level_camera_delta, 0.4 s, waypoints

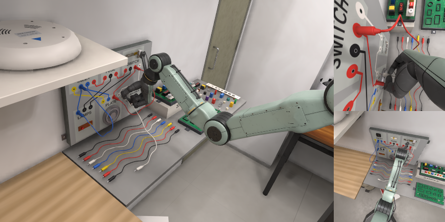R -109 618 971, -81 57 -11, 48 76 44, 0, tips 23 42 129, 25 67 131, 8 53 80, -14 50 71. Base. Camera 790, 7 55 83, 99 -13 0

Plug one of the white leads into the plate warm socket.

R493501504500500500501t501504499i501497499m500500500r500500500 B500500500
